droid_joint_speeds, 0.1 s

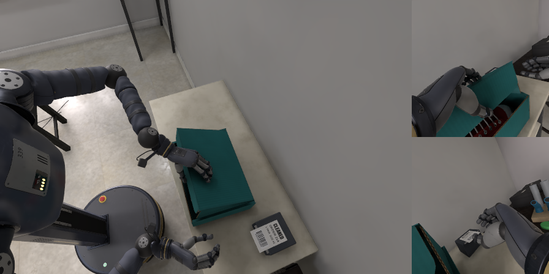R joints -4 35 -35 107 -73 -63 162, 527 -271 164, 96 17 -22, 25 -87 42, 26, tips 15 26 124, 21 67 125, 4 67 125, -13 68 122, -27 70 109. L joints 56 33 -83 110 4 -39 87, 524 -58 200, 23 -54 -81, -84 31 -44, 82, tips 15 2 124, 21 -95 126, 4 -95 125, -12 -95 122, -27 -94 107. Torso joints 745. Base. Camera 496 -300 950, 13 47 -88, 97 -26 0

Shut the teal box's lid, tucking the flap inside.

[0.00, 0.00, 0.00, 0.00, 0.00, 0.00, 0.00, 0.73, 0.000, 0.000, 0.000, 0.000, 0.000, 0.000, 0.000, 0.000, 0.000, 0.000, 0.000, 0.000, 0.000, 0.000, 0.000, -0.01, -0.01, 0.00, 0.01, -0.01, -0.03, 0.01, 0.31, 0.015, 0.000, -0.003, 0.000, 0.000, 0.010, 0.000, 0.000, 0.000, -0.011, 0.019, 0.000, 0.003, 0.021, 0.002, 0.000, 0.000, 0.000, 0.00]
